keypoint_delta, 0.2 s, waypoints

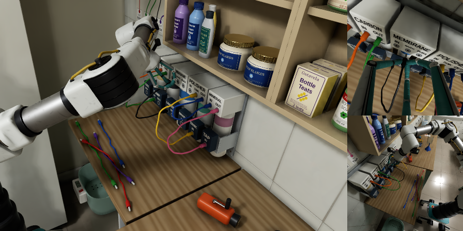R 21 510 1028, 51 77 39, 49 11 -87, 8, tips 0 -15 198, 8 5 197, 1 6 193. Base. Camera 780, 4 54 84, 100 -8 0

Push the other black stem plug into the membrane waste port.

R504500502497498506503500497t500522492i478486489m513485493 B500500500
